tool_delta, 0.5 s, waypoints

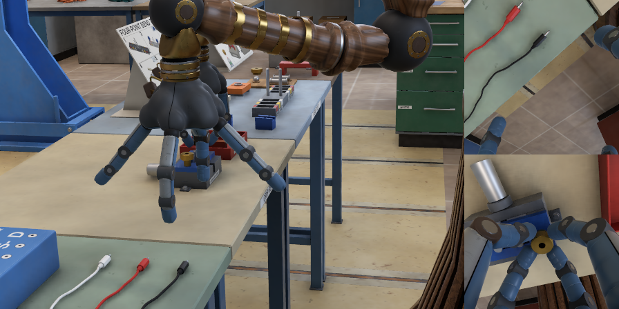R -91 471 1698, 0 100 0, 97 0 24, 27, tips 0 -23 179, 23 0 179, 0 23 179, -23 0 179. L -85 403 1152, 0 100 0, 24 0 97, 162, tips 0 91 179, 144 0 160, 0 -91 179, -146 0 158. Base. Camera 1352, -1 29 96, 100 4 0

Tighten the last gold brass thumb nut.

R500500500500500571480t500512494i482500490m499483491r518499491 L500500500500500500501t500500500i503500497m500500500r500500500
